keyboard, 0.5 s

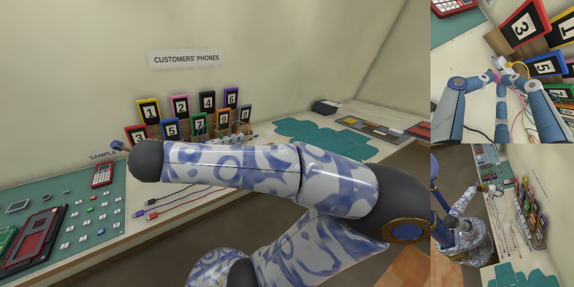R -199 311 367, -36 59 72, 72 -32 62, 10, tips 0 -23 146, 8 2 145, -8 3 146. Base. Head -26 35. Camera 417, 0 57 82, 100 0 0

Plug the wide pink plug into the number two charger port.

> d14 r2 w49 i21 q14 l18 x4
